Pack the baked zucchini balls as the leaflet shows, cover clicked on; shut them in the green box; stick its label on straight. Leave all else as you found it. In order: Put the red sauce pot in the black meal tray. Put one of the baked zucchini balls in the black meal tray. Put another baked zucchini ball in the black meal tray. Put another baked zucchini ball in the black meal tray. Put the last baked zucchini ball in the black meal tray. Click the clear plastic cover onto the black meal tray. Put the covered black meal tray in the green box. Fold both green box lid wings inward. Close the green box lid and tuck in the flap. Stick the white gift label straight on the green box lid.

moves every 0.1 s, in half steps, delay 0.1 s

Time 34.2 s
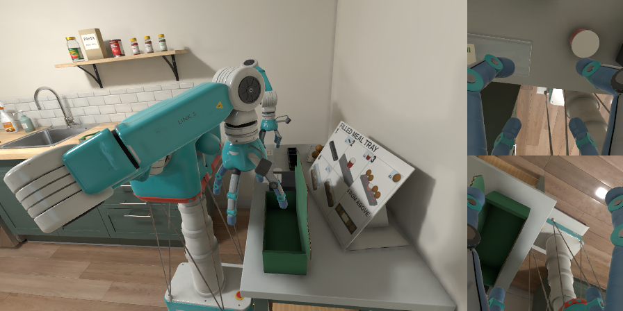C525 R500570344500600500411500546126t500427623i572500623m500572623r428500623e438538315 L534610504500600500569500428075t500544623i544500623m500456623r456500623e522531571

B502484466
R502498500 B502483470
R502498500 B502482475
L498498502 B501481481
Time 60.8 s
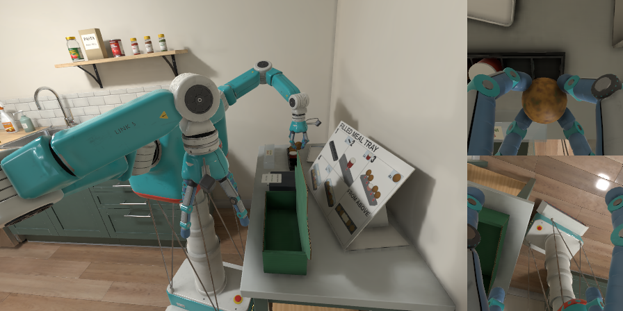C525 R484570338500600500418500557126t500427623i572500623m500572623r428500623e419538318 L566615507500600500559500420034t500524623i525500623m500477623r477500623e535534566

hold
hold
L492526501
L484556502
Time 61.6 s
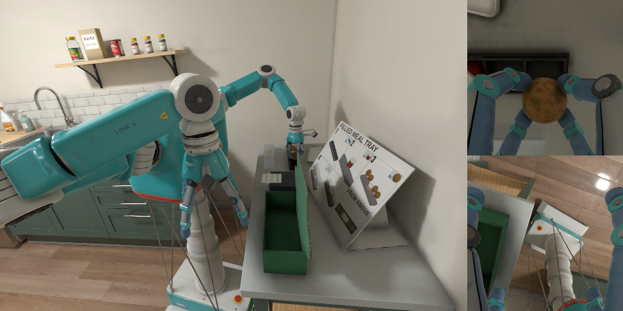C525 R484570338500600500418500557126t500427623i572500623m500572623r428500623e419538318 L563630507499600500560501420034t500524623i525500623m500477623r477500623e538539564

L498532502
L498528502
L500520500
L500512500
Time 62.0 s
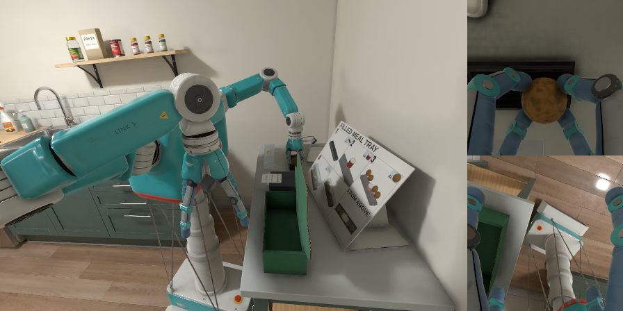C525 R484570338500600500418500557126t500427623i572500623m500572623r428500623e419538318 L563638507499600500560501420034t500524623i525500623m500477623r477500623e540543563

hold
Le500494498
hold
hold
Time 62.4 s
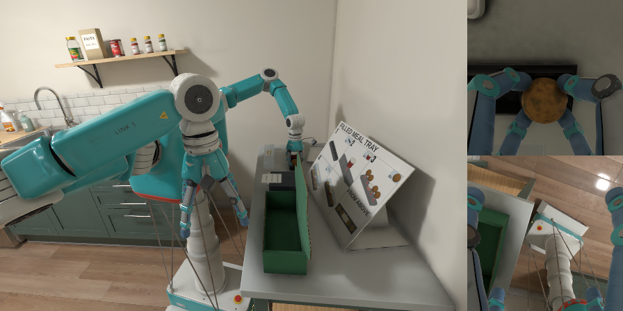C525 R484570338500600500418500557126t500427623i572500623m500572623r428500623e419538318 L563639507500600500560500420034t500524623i525500623m500477623r477500623e540544562

Lt500496498i494501498m501506498r505501498
Lt500499499i498500499m500502499r502500499
Lt500501500i501500500m500499500r499500500
L498494502t500502500i502500500m500498500r498500500
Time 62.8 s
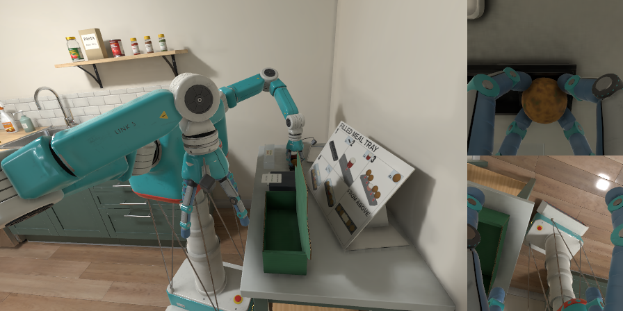C525 R484570338500600500418500557126t500427623i572500623m500572623r428500623e419538318 L563639507500600500560500420035t500524623i526500623m500476623r476500623e540543562

L498476502t500503500i503500500m500497500r497500500
L502454502t500504500i504500500m500496500r496500500
L515446510500506498500t500511500i512500500m500488500r488500500
L532450520501512494500t500511500m500488500r488500500
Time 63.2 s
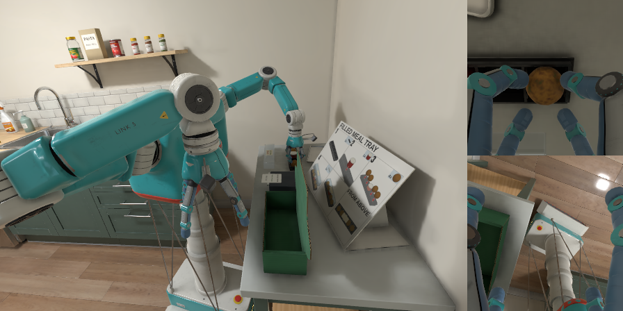C525 R484570338500600500418500557126t500427623i572500623m500572623r428500623e419538318 L563633507500600500559500419043t500529623i530500623m500472623r473500623e539541563

L556456536501518492500t500509500i508500500r490500500
L579460553501524490500
L592466563503526490500
L599470567505526491500m500499500e498500504
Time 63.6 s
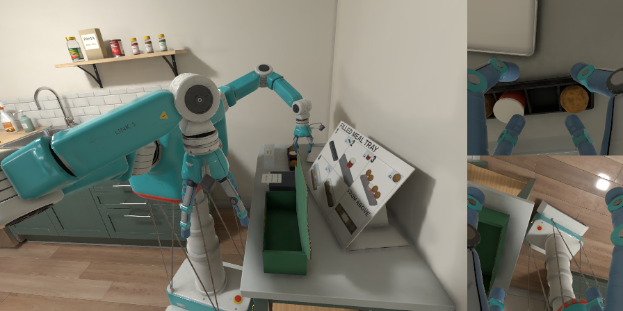C525 R484570338500600500418500557126t500427623i572500623m500572623r428500623e419538318 L578623516506600500546497411064t500539623i539500623m500462623r462500623e535538568

L601476568505526491500e505502494
L603480566503526488500
L596486563505526489500
L586492558505524491500
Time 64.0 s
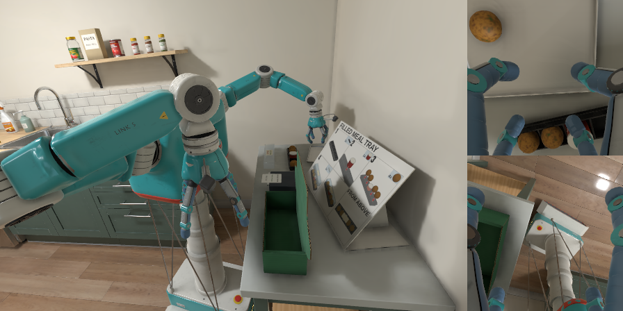C525 R484570338500600500418500557126t500427623i572500623m500572623r428500623e419538318 L601619531514599501528498404065t500539623i539500623m500461623r461500623e535539567

L571500546505520491500
L556506536505518492500
L536508522505512494500
L517506510502506496500
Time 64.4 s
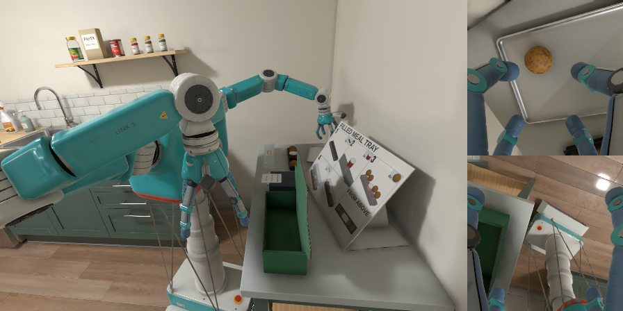C525 R484570338500600500418500557126t500427623i572500623m500572623r428500623e419538318 L615620540519598502514500401065t500539623i539500623m500461623r461500623e539545563

hold
hold
hold
hold
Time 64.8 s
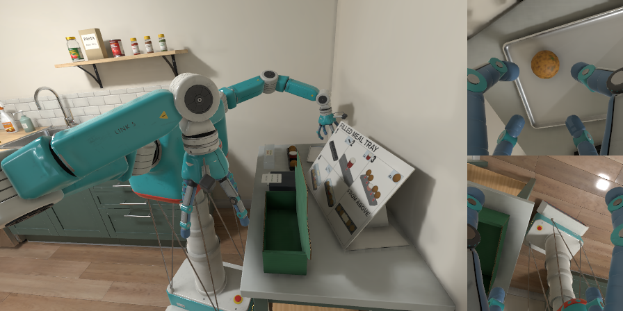C525 R484570338500600500418500557126t500427623i572500623m500572623r428500623e419538318 L617621541520598503512500401065t500539623i539500623m500461623r461500623e540546562

L504528500t500495500i495500500m500505500r505500500
L510556501
L512564501m500505500
L510554501t500495500i495500500m500506500r505500500
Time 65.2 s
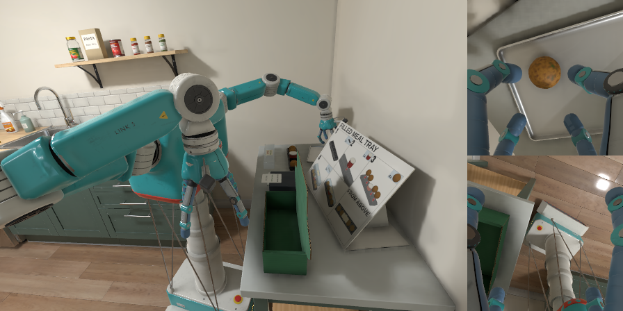C525 R484570338500600500418500557126t500427623i572500623m500572623r428500623e419538318 L618629541520598503512500401057t500535623i536500623m500465623r465500623e542550561

L506544501i495500500m500506500r505500500
L506534503t500496500i495500500m500506500r505500500
L506524501t500496500i495500500m500506500r505500500
L502516500t500496500i495500500m500506500r505500500
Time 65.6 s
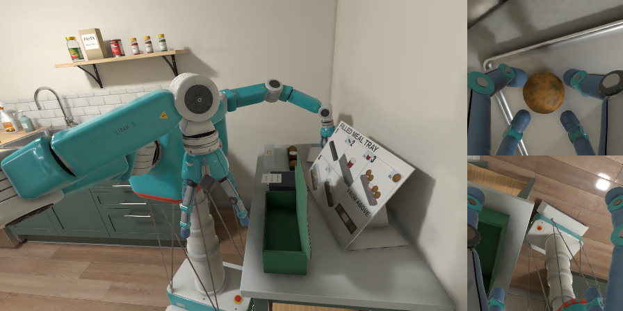C525 R484570338500600500418500557126t500427623i572500623m500572623r428500623e419538318 L620639541520598503512500401046t500530623i530500623m500471623r470500623e544557557

L500506500t500496500i495500500m500506500r505500500
Lt500496500i495500500m500506499r505500500
Lt500496500i495500500m500506499r505500500
Lt500501500i501500500m500501499r505500500
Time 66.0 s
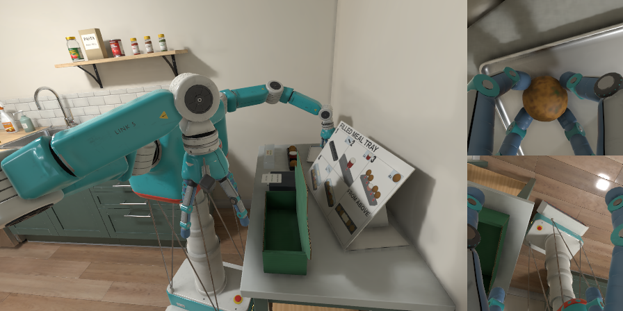C525 R484570338500600500418500557126t500427623i572500623m500572623r428500623e419538318 L620640541520598503512500401037t500527623i526500623m500476624r476500623e545559556

Lt500501500r505500500
Lt500496499i494500498m500506498r504500499
Lt500494498i491500497m500508497r505500497
Lm500508498
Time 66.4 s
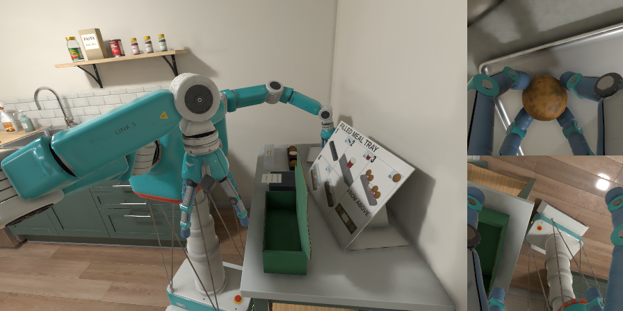C525 R484570338500600500418500557126t500427623i572500623m500572623r428500623e419538318 L620640541520598503512500401036t500526623i526500623m500477623r478500623e545559556

L498494500i493500498r505500498
L494476499
L486454496498498500500t500496499
L465446488498488504500e483448522
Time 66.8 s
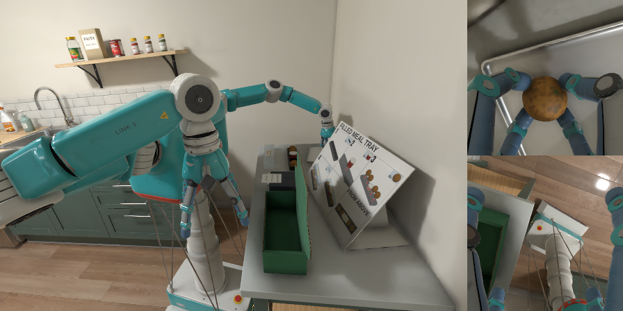C525 R484570338500600500418500557126t500427623i572500623m500572623r428500623e419538318 L620637541520598503513500401035t500526623i526500623m500477623r478500623e545557557

L442450477495480508500
L419454465493474511500
L400456459494468513500t500495499i492500498m499508497r506500498
L390460454495468511500m499507497r505500498
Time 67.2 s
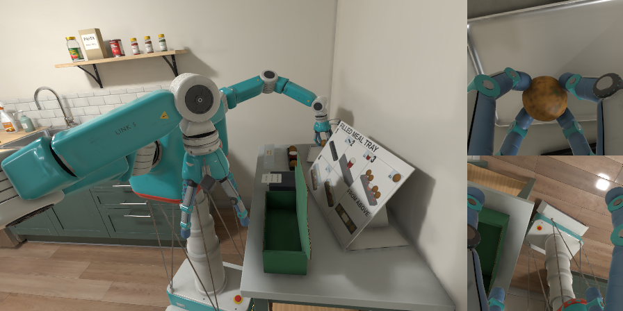C525 R484570338500600500418500557126t500427623i572500623m500572623r428500623e419538318 L605627535514599502529498404035t500526623i526500623m500477623r478500623e540546564

L389462451495468511500m499508497r506500498
L393466452496470514500t500494498i491500497m499509497r507500498
L400470455497474512500i490500496m499509496r507500497
L416474462497478510500m499509496
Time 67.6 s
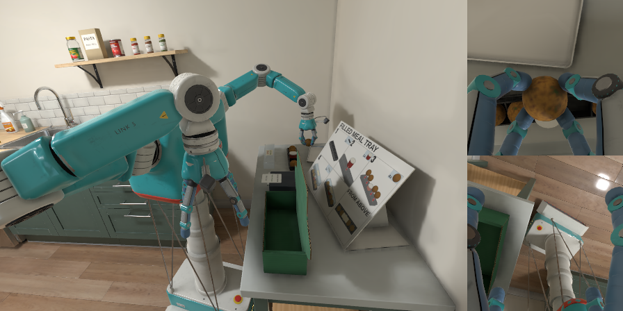C525 R484570338500600500418500557126t500427623i572500623m500572623r428500623e419538318 L582620525505600501550498413034t500525623i525500623m500478623r478500623e532538571

L431478470497484508500m499509497e487482507
L454484481499490506500t500495498i492500497m499508497r505500498
L473488487500494504500t500496498i494500498m499506498r504500499
L487494494m499507498
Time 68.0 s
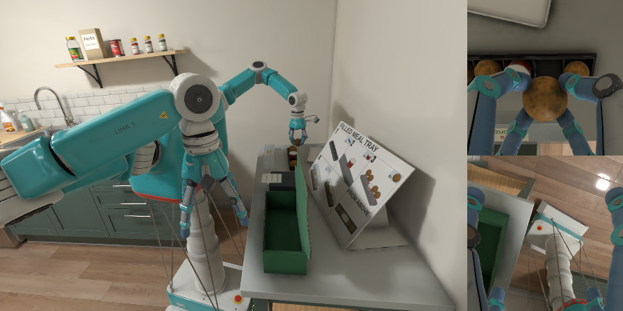C525 R484570338500600500418500557126t500427623i572500623m500572623r428500623e419538318 L569616519501600500559500419035t500525623i525500623m500478623r478500622e529534573

Lm499507498
Lm499507498
Lm498507498
L498502500m498507497
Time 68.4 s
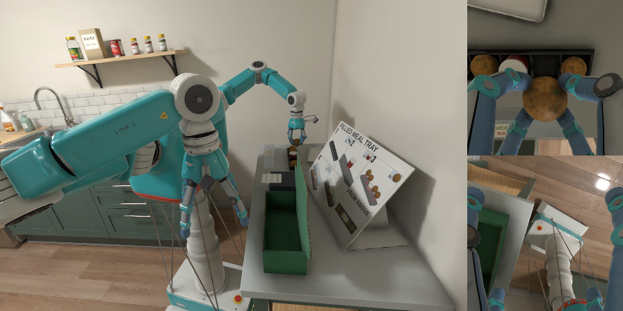C525 R484570338500600500418500557126t500427623i572500623m500572623r428500623e419538318 L568616518500600500560500420035t500526623i525500623m500477623r478500623e529534573

L490526501m498507497
L484552502500498500500m498507497
L484562502m498507498
L486560500m498507498
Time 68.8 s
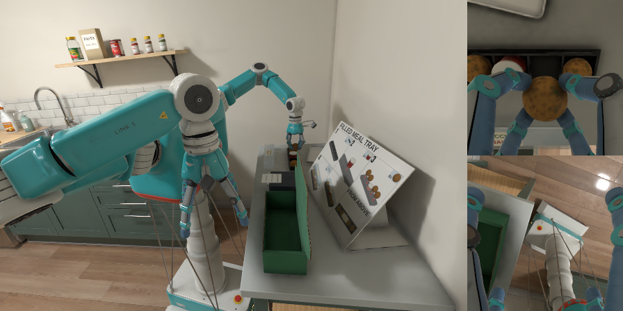C525 R484570338500600500418500557126t500427623i572500623m500572623r428500623e419538318 L565624519500600500560500420035t500526623i525500623m500478623r478500623e530536573

L492550499m498507497
L496538502m498507497
L498532502m498507497
L498528500m498507497
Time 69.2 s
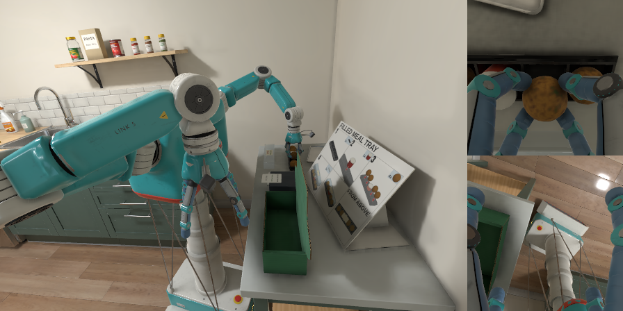C525 R484570338500600500418500557126t500427623i572500623m500572623r428500623e419538318 L564635519500600500560500420035t500526623i525500623m500478623r478500623e533540571

L498520500m498507497
L500510500m498507497
Lm498507498
Lm498507498
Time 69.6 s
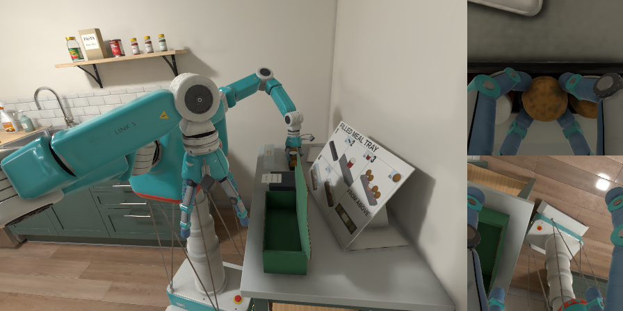C525 R484570338500600500418500557126t500427623i572500623m500572623r428500623e419538318 L564639518500600500560500420035t500525623i525500623m500478623r478500623e535543570

Lm498507497r505500498
Lm498507497
Lt500497499i495500499m499506498r504500499
Lt500499500i498500500m500502500r501500500
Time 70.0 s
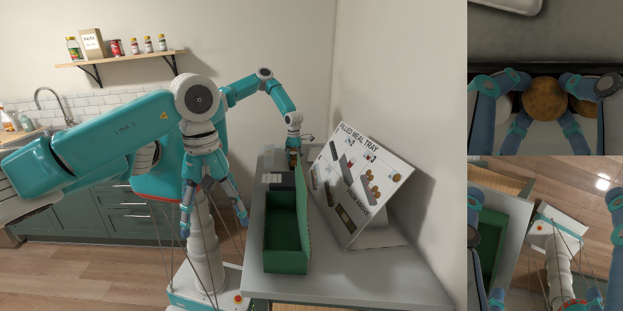C525 R484570338500600500418500557126t500427623i572500623m500572623r428500623e419538318 L564639518500600500560500420035t500526623i525500623m500478623r478500622e535543570

Lt500501500i501500500m500499500r499500500
Lt500502500i502500500m500498500r498500500
L500494500t500504500i503500500m500497500r496500500
L500476500t500505500i504500500m500496500r495500500e494482503
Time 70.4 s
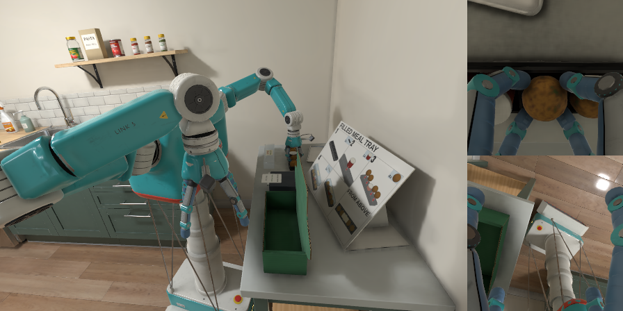C525 R484570338500600500418500557126t500427623i572500623m500572623r428500623e419538318 L564639518500600500560500420038t500527623i527500623m500476623r476500623e535543570

L498456502t500512500i512500500m500486500r486500500
L494452503t500519500i519500499m500479500r479500500
L491460507t500524500i524500499m500473499r473500500
L485468512t500526500i527500499m500472499r471500500
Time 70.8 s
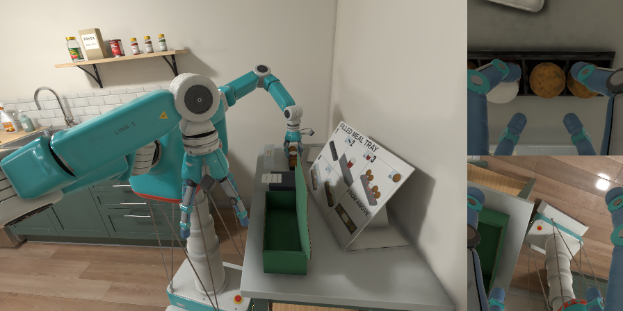C525 R484570338500600500418500557126t500427623i572500623m500572623r428500623e419538318 L563631519500600500560500420069t500543623i541500624m500460624r461500623e532539572

L478472518t500517500
L471474523m500488500
L467474526i504500500m500495500
L460474532
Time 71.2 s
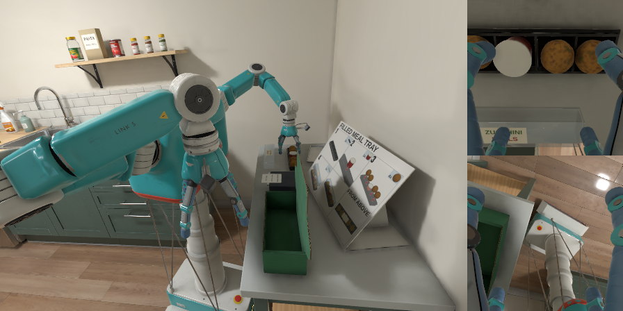C525 R484570338500600500418500557126t500427623i572500623m500572623r428500623e419538318 L558625523500600500560500420114t500564623i563500623m500437623r437500623e526537577

L456476535
L456480535
L458484536
L460486532500500500500
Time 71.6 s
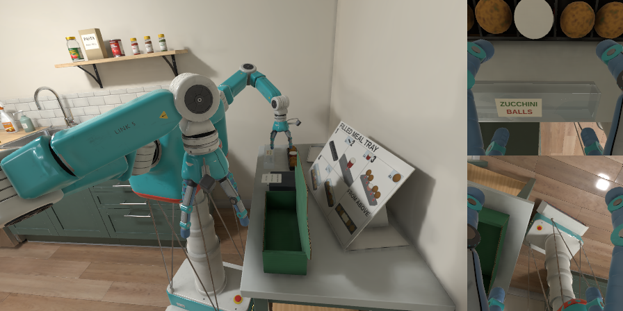C525 R484570338500600500418500557126t500427623i572500623m500572623r428500623e419538318 L549621531500600500560500420115t500564623i564500623m500436623r436500623e515536586

L462488530
L467492526
L471496525
L473498521
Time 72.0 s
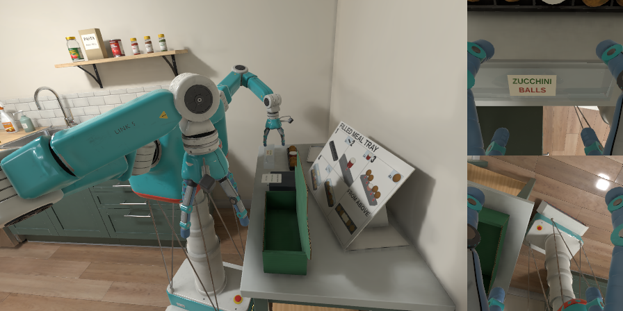C525 R484570338500600500418500557126t500427623i572500623m500572623r428500623e419538318 L542619537501600500560499420115t500564623i564500623m500436623r436500623e504537592

L478502518
L485504512
L491504507
L496502504
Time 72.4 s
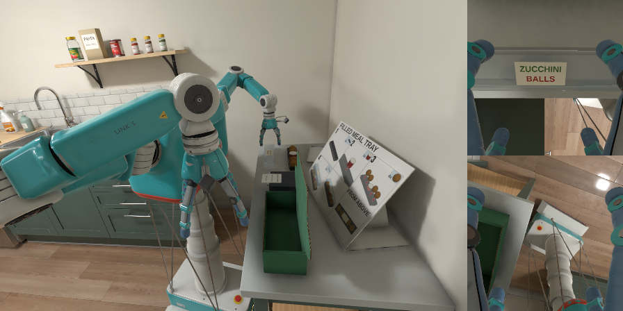C525 R484570338500600500418500557126t500427623i572500623m500572623r428500623e419538318 L537620540500600500560500420115t500564623i564500623m500436623r436500623e498538594

hold
hold
L493526505t500495500i496500500m500504500r504500500
L491554509t500494500i495500500m500505500r505500500
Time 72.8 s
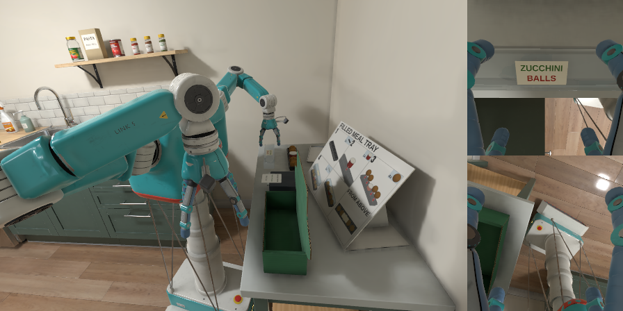C525 R484570338500600500418500557126t500427623i572500623m500572623r428500623e419538318 L537621541500600500560500420115t500564623i564500623m500436623r436500623e497538595

L491560507m500505500r505500500
L493554505i495500500m500505500r505500500
L496548502500500500500i495500500m500505500r505500500
L498542502t500499500i495500500m500505500r505500500
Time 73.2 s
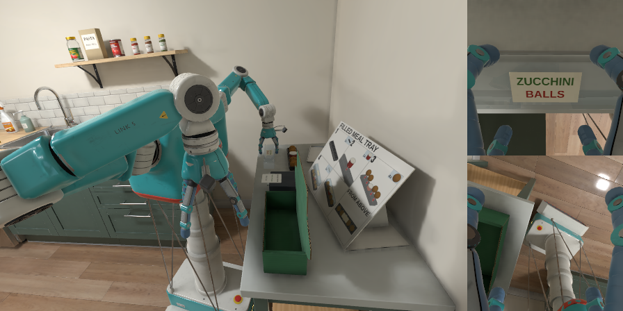C525 R484570338500600500418500557126t500427623i572500623m500572623r428500623e418538318 L535634542500600500560500420103t500558623i558500623m500442623r442500623e502539593

L500532502t500498500i495500500m500505500r505500500
L500522500t500497500i495500500m500505500r505500500
L498510500t500496500i495500500m500505500r505500500
Lt500496500i495500500m500505500r505500500
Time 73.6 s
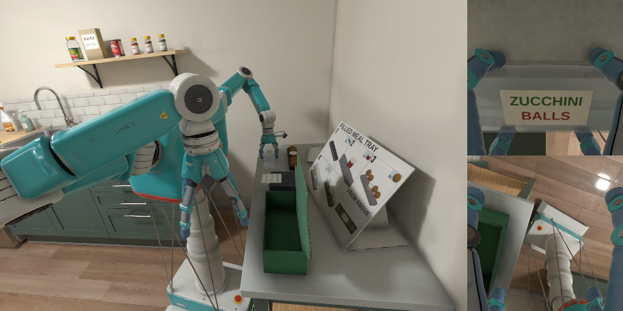C525 R484570338500600500418500557126t500427623i572500623m500572623r428500623e418538318 L535641542500600500560500420095t500556623i552500623m500448623r448500623e508541591

Lt500496500i495500500m500505500r505500500
L500498500t500496500i495500500m500505500r505500500
Lt500496500i499500500m500505500r505500500
Lt500496500i501500500m500499500r501500500
Lt500500499m500499500
Lt500495499i488500499m500511499r510500499
